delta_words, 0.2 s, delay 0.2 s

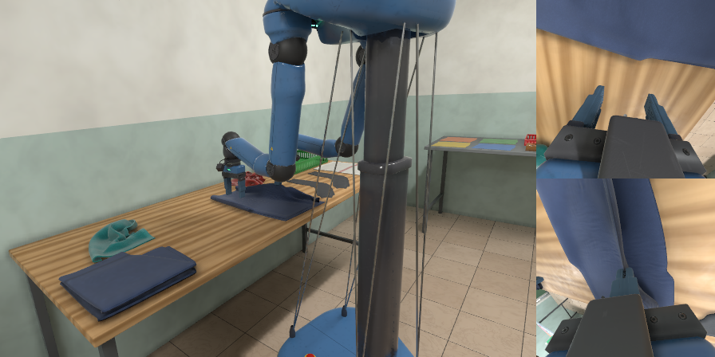R 26 424 1504, -27 90 -33, 58 43 69, 3. L -160 403 1305, 0 100 0, 77 0 -64, 69. Base. Camera 505, -1 26 97, 100 5 0

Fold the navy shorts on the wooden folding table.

R right 9 down 15 away 11 tipnear 5 tipleft 4 open 3 L right 0 B500500500
